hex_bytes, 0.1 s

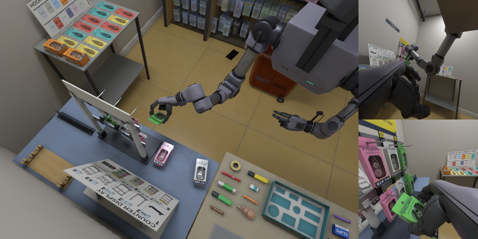R -107 910 509, -41 74 -53, -84 -8 53, 50, tips 14 14 124, 23 79 125, 5 79 125, -12 43 56, -28 40 51. L 541 1020 592, -53 47 71, 82 50 28, 63, tips 15 -8 124, 24 -86 126, 5 -86 125, -11 -40 66, -27 -38 59. Base. Camera 1072, -1 88 48, 100 1 0

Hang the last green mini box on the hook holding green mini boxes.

800800800800800800A118008008008008008008008008008008008008008008008008008008008008005828008008008008008008008008008008008008008008007826DA7FE
